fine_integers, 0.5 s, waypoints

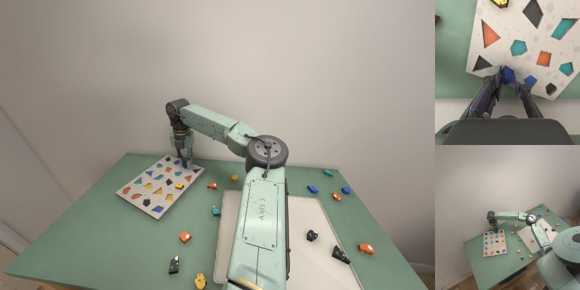R 785 216 42, 0 0 -100, 2 100 0, 23. Base. Camera 245 10 491, 84 10 -54, 11 -99 0
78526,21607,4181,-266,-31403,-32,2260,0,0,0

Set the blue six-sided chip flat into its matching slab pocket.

78552,21648,3518,-266,-31405,-29,1640,-13,-7,0
